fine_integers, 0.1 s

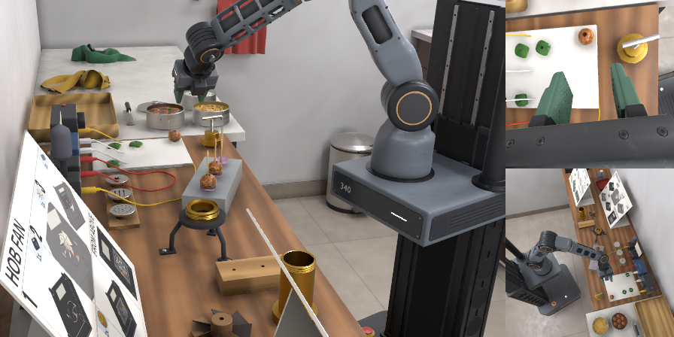R 414 -383 166, -11 -62 -78, -98 20 -2, 46. Base. Camera 1089 912 576, -52 -77 -38, -84 55 3
41383,-38309,16557,16163,-19901,5949,4600,0,0,0

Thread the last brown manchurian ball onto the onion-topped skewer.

40932,-42488,15416,14300,-20923,5515,4600,-4,0,0
